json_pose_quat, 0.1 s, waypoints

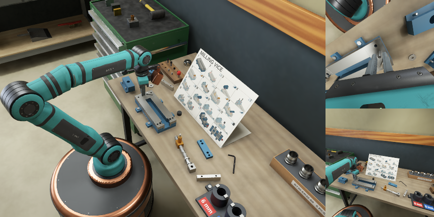R 324 57 894, 1 0 -100, 27 96 0, 17. Camera -142 -941 1842, 36 62 -70, 87 -50 1
{"arm": {"position": [0.324, 0.057, 0.894], "rotation": [0.003, 0.137, 0.991, -0.001], "gripper": 0.017}}

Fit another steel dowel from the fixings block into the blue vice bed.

{"arm": {"position": [0.324, 0.057, 0.902], "rotation": [0.000, 0.137, 0.991, 0.000]}}
